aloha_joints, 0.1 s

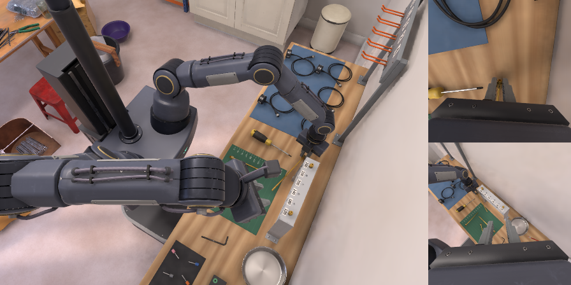R joints 9 16 37 81 -15 63 -22, 515 -91 467, 38 41 -83, 74 -68 0, 27. L joints 6 63 -20 63 5 50 56, 598 316 30, 2 -9 -100, 96 -27 4, 12. Torso joints 575. Base. Camera 523 -299 1036, -25 42 -87, 87 49 -1
[0.103, 1.108, -0.351, 1.105, 0.088, 0.872, 0.986, 0.11, 0.162, 0.279, 0.653, 1.421, -0.266, 1.106, -0.387, 0.25, 0.575, 0.000, 0.000, 0.000]

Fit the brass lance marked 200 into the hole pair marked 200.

[0.083, 0.987, -0.354, 1.271, 0.075, 0.812, 0.949, 0.00, 0.162, 0.279, 0.653, 1.422, -0.265, 1.106, -0.387, 0.25, 0.575, 0.000, 0.000, 0.000]
